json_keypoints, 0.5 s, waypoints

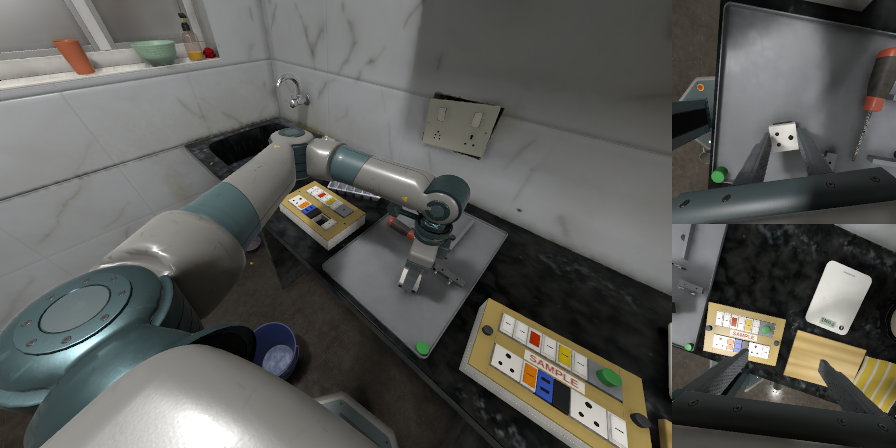R 440 -383 1090, 0 0 -100, 0 -100 0, 128. L 489 53 878, 0 0 -100, 100 9 0, 46. Base. Camera 123 43 1388, 59 39 -71, 55 -84 0
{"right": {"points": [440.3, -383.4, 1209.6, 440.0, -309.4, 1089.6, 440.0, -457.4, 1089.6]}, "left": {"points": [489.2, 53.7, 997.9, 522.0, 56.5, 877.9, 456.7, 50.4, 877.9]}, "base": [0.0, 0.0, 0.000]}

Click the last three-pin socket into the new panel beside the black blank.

{"right": {"points": [440.3, -383.2, 1209.5, 440.1, -309.3, 1089.4, 440.1, -457.3, 1089.5]}, "left": {"points": [490.4, 61.7, 1049.2, 518.0, 63.9, 929.1, 462.5, 59.4, 929.2]}, "base": [-0.1, -0.1, 0.000]}
